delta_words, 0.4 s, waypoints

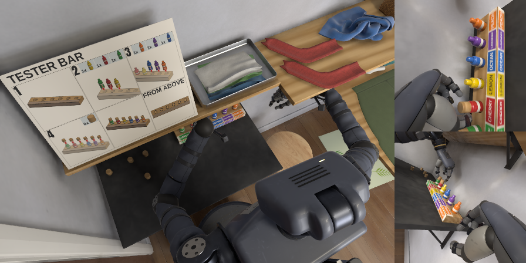R 357 1013 614, -51 85 -10, -86 -50 13, 10, tips 15 29 124, 15 65 125, 6 43 74, -10 40 66, -21 39 60. L -6 989 521, -40 90 16, -37 0 -93, 21, tips 15 -21 125, 15 -72 125, 6 -43 74, -10 -40 66, -22 -39 60. Base. Camera 1085, 0 90 43, 100 0 0

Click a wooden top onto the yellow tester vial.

R right 0t500501500i500499500m500500499l500500500 L left 36 down 15 near 81 tipaway 0 open 1t500501500i500500500m500500500r500500500l500500500 B500500500
